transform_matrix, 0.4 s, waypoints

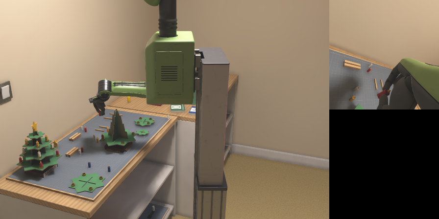R 416 -480 199, -8 -18 -98, 58 -81 10, 2, tips 18 34 106, 19 57 108, 7 45 65, -10 42 58. Base. Camera 28 1277 949, 3 -92 -38, -100 -2 -1
matrix: 0.813 0.576 -0.081 0.416 0.556 -0.811 -0.183 -0.480 -0.171 0.104 -0.980 0.199; gripper: 0.002; thumb: 0.018 0.034 0.106; index: 0.019 0.057 0.108; middle: 0.007 0.045 0.065; ring: -0.010 0.042 0.058
base: 0.000 0.000 0.000

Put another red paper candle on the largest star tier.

matrix: 0.936 0.351 -0.002 0.340 0.334 -0.893 -0.301 -0.534 -0.108 0.281 -0.954 0.226; gripper: 0.000; thumb: 0.018 0.037 0.104; index: 0.020 0.053 0.106; ring: -0.010 0.041 0.059
